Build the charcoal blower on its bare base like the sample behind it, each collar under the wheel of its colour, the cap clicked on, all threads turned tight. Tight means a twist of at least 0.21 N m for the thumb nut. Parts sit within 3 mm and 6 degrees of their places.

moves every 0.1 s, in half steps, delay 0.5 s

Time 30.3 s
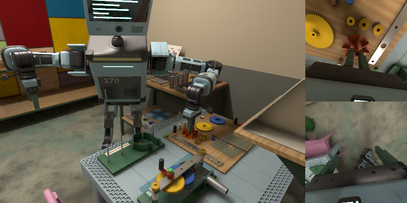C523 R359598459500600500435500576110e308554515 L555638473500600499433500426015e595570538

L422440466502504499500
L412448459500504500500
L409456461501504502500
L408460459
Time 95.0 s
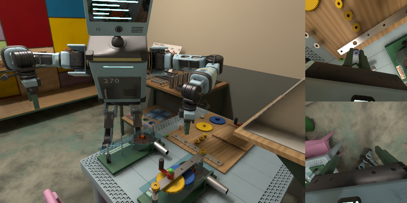C523 R359598459500600500435500576110e308555515 L542628450500600499486499401018e586557512

L396482471501532502500e427490439
L397484473501532502500e423492444
L397486473498532501500
L405492476498530501500
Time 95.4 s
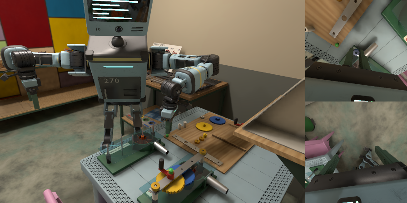C523 R359598459500600500435500576110e308555515 L519623444500600499461500408018e575554496

L427500481500522500500
L456506487500514500500
L480506496
hold
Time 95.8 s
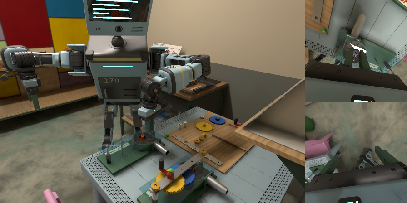C523 R359598459500600500435500576110e308554515 L496620438500600500440500420018e558551482

hold
hold
hold
L502502499
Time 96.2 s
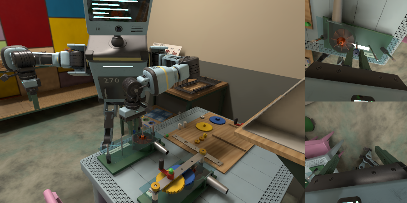C523 R359598459500600500435500576110e308554515 L480619434501600500427500432018e545553475

L502506499
L503508501498502501500
L502508499
L500508500500500500500
L500510500
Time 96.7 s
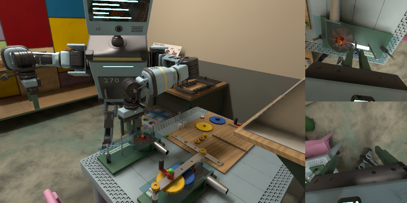C523 R359598459500600500435500576110e308554515 L479620434500600500427500432018e544553474

L500508500
L500508500
hold
hold
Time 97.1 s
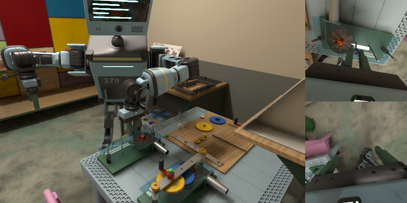C523 R359598459500600500435500576110e308554515 L480621434500600499426499433018e545554475

hold
L500508500e497496499
L500518500
L500528500
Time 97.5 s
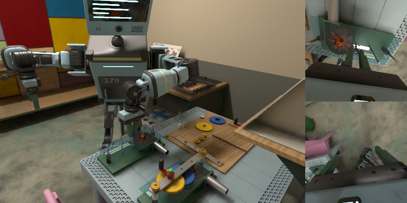C523 R359598459500600500435500576110e308554515 L480623434500600499426499432018e545555474

L500534500
L500530500
L500520500
L500512500
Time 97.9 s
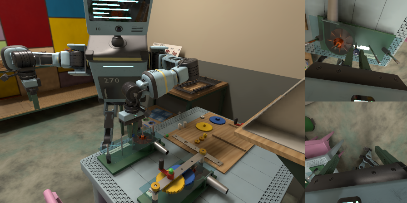C523 R359598459500600500435500576110e308554515 L480624434500600499426499432018e544555474

L500508500
hold
hold
hold
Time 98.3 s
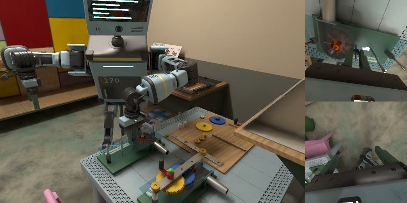C523 R359598459500600500435500576110e308554515 L480630434500600499426499432018e544558474

L500500500500500500515
hold
hold
hold
L500492500
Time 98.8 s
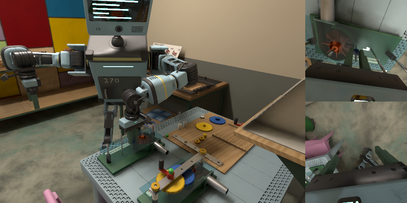C523 R359598459500600500435500576110e308554515 L480632434500600499426499432018e544559474

L500478500
L508456503500498500500
L521436508500492500500e526460514
L546436514500484500500e544460523
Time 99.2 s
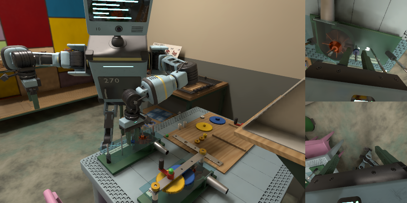C523 R359598459500600500435500576110e308554515 L480632434500600499426499432033e544559474

L576460526500474500500e569476538
L596486535501466502500e584488551
L603502536501464502500
L603512536502464499500
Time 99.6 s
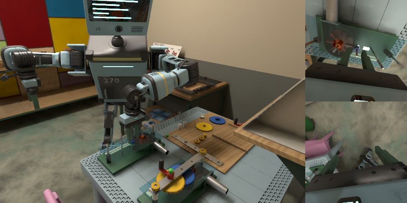C523 R359598459500600500435500576110e308554515 L480627435500600499427500432033e545557474

L602518534502466499500
L602518534502466499500e571510571
L600518535500466500500e563508574
L600518535500466500500e558510577
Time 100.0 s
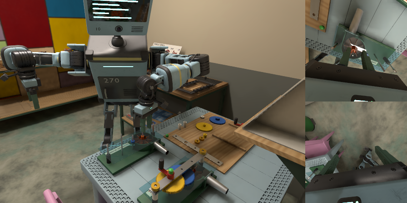C523 R359598459500600500435500576110e308554515 L498618441499600499443499418033e559551482

L602518534502464499500e553512579
L600520535502464499500e545512578
L600520535499466498500
L600518535499466498500
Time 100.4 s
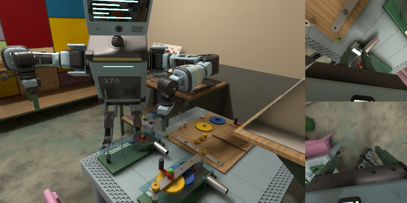C523 R359598459500600500435500576110e308554515 L520622448499600499467499406033e575553497

L599520533502466499500
L597522532502466499500
L594524531500468500500
L579524527500474500500
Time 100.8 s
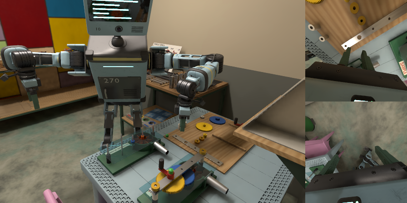C523 R359598459500600500435500576110e308554515 L542626456499600499493499400033e587555514

L552522517500482500500
L526516508499490498500
hold
L500502500
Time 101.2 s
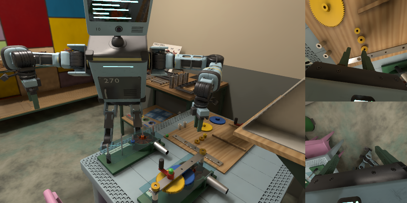C523 R359598459500600500435500576110e308554515 L564630463500600499519499402033e594559531

hold
hold
hold
L499512498
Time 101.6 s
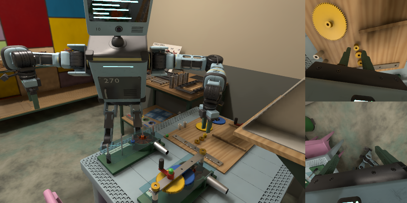C523 R359598459500600500435500576110e308554515 L574635466500600499530499405033e595561539

L499524498
L499530498503500501500
L502530499
L502528499e499498487
L501524502
L500514500
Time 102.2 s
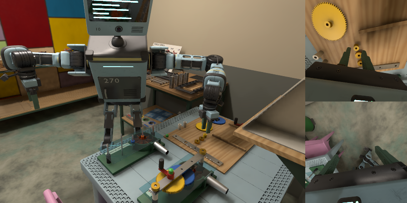C523 R359598459500600500435500576110e308554515 L574636466500600499530499405033e595561538

L500510500
hold
hold
hold
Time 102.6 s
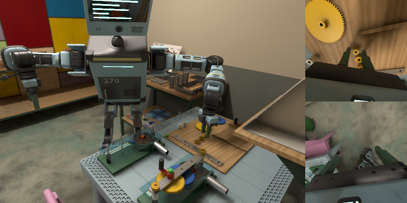C523 R359598459500600500435500576110e308554515 L574642466500600500530500405033e595562536

L500500500500500500477
hold
hold
hold
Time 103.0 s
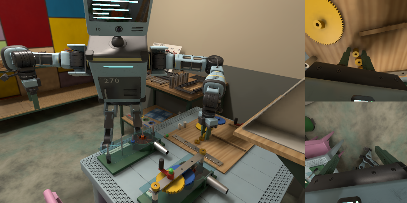C523 R359598459500600500435500576110e308554515 L574644466500600500530500405033e595562535

hold
hold
hold
hold
L496488500500502500500
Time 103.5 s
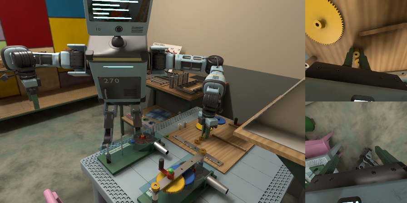C523 R359598459500600500435500576110e308554515 L574644466500600500530500405018e595562535

L488472497500504500500
L467456487500510500500
L442448476500518500500
L423448468500524500500
L411458465500528500500
L407466462500528500500e478478429
L404470461500530500500
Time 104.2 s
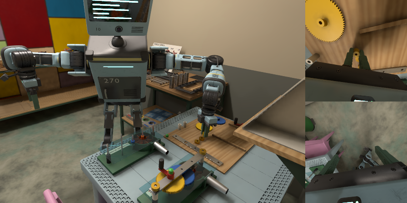C523 R359598459500600500435500576110e308554515 L572641465500600500528500404018e595562535

L403474462500530500500
L403476462501530502500
L404478461501530502500
L404476461500528500500e447482425
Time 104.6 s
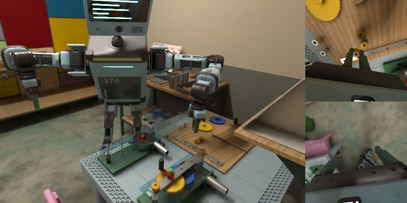C523 R359598459500600500435500576110e308554515 L555630458500600500510500400018e592559526

L404476461500528500500e442480428
L403478459498530501500e436482430
L403480462499530503500
L404476461501530502500
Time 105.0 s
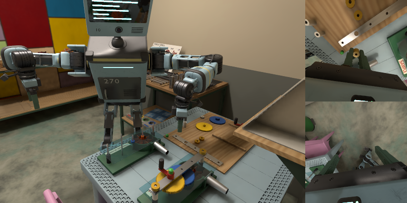C523 R359598459500600500435500576110e308555515 L534624450500600500487500401018e584555509

L405476463500530500500
L404476461498530501500e420488447
L403478459498530501500
L404478461500528500500
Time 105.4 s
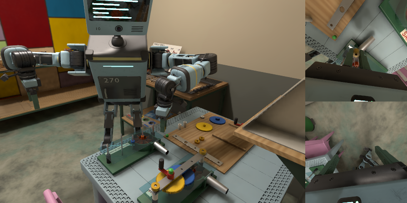C523 R359598459500600500435500576110e308554515 L513619441500600500465500406018e572551493

L408482464500528500500
L413486466498526501500e412500468
L437498474498520501500e433500479
L459504484498512501500
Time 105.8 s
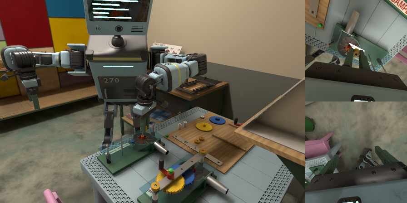C523 R359598459500600500435500576110e308554515 L491614433500600500445500417018e555550480

L483504492500506500500
hold
hold
hold
